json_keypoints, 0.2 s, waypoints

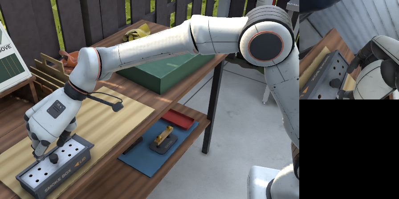R 768 73 120, 37 -11 -92, 35 94 3, 30, tips 22 30 176, 22 99 178, 9 63 93, -14 57 84, -31 59 76. Camera 349 583 750, 19 -78 -60, -97 -24 0
{"arm": {"points": [723.5, 86.7, 230.7, 759.1, 50.1, 119.3, 776.4, 96.7, 120.6], "thumb": [21.8, 29.6, 176.2], "index": [21.6, 98.5, 177.7], "middle": [9.2, 62.8, 93.2], "ring": [-13.6, 57.0, 84.2], "little": [-31.4, 58.8, 76.0]}}

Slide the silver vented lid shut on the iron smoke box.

{"arm": {"points": [706.1, 84.5, 262.6, 738.7, 40.5, 150.9, 761.5, 101.9, 152.6], "thumb": [21.0, 19.5, 176.2], "index": [20.9, 111.1, 177.7], "middle": [9.2, 61.8, 104.2], "ring": [-13.7, 57.4, 88.1], "little": [-30.4, 56.0, 82.2]}}
